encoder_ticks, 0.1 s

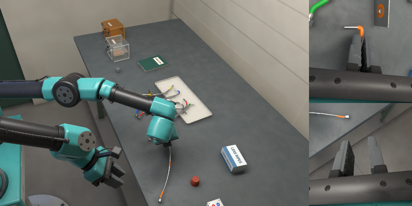R joints 12 3 119 102 -24 64, 499 -412 200, 63 -31 -71, -35 -93 10, 26. L joints -32 81 27 129 -81 125, 757 -188 44, 37 41 -83, 93 -18 33, 4. Camera 429 -876 953, 26 68 -69, 95 -32 4
2188,2088,3402,3208,1778,2772,26,1683,2969,2357,3515,1126,3468,4

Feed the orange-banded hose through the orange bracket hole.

2188,2087,3402,3208,1778,2772,26,1686,2962,2380,3538,1118,3476,0
